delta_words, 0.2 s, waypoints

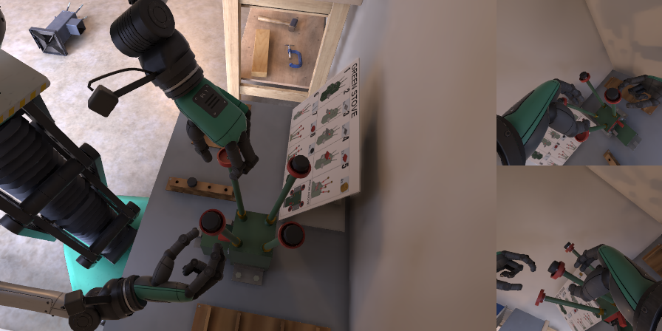R -67 549 153, 54 -16 83, 83 -4 -55, 35, tips 15 22 125, 24 71 126, 6 72 125, -10 40 66, -22 39 59. L -34 439 253, 3 100 -7, -86 7 50, 40, tips 15 -19 124, 23 -74 126, 7 -74 126, -10 -40 66, -21 -39 60. Base. Camera 883, 2 87 49, 100 -2 0

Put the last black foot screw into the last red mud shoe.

R left 21 up 2 away 18 cw 10 tipleft 7 close 1t500500500i500501500m500500500r500500500l500500500 L right 17 away 62 tipnear 2 ccw 9 tipleft 9 open 1t500500500i500500500m500499500r500500500l500500499 B500500500
